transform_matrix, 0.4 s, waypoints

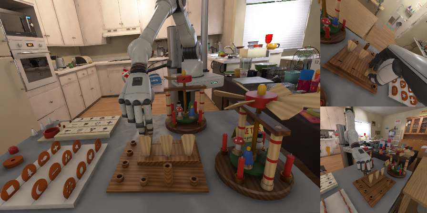R 633 -428 102, 0 0 -100, 96 -30 0, 20, tips 21 46 177, 34 87 178, 9 87 177, -14 57 94, -30 55 85. Base. Camera 1154 -481 371, -92 19 -35, 23 97 -8
matrix: 0.295 0.955 -0.003 0.633 0.955 -0.295 0.003 -0.428 0.002 -0.004 -1.000 0.102; gripper: 0.020; thumb: 0.021 0.046 0.177; index: 0.034 0.087 0.178; middle: 0.009 0.087 0.177; ring: -0.014 0.057 0.094; little: -0.030 0.055 0.085
base: 0.000 0.000 0.000

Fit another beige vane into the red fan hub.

matrix: 0.301 0.954 0.001 0.633 0.954 -0.301 0.008 -0.428 0.008 -0.001 -1.000 0.099; gripper: 0.017; thumb: 0.021 0.049 0.177; index: 0.034 0.084 0.178; middle: 0.009 0.085 0.178; ring: -0.014 0.058 0.093
